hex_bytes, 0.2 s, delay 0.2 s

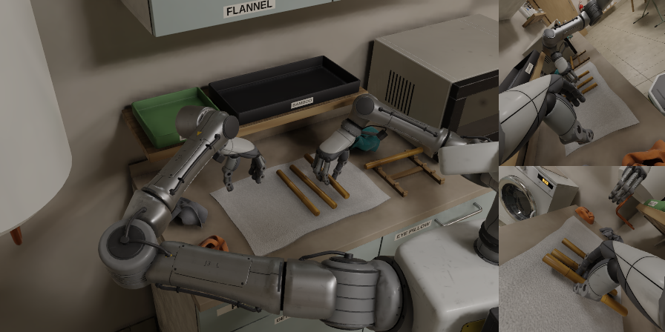R 233 952 1193, -5 100 -2, -86 -6 -50, 15, tips 16 35 134, 25 67 135, 6 66 135, -11 65 132. L -20 813 1003, 0 100 0, -85 0 -53, 60, tips 12 -13 134, 25 -89 135, 6 -89 135, -11 -89 131. Base. Camera 996, 0 61 80, 100 1 0

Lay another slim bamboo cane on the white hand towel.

8067FC85B800800800FFE8008008008008008008008008008008008008008008008008008006C4800800800800800800800800800800800800800800800
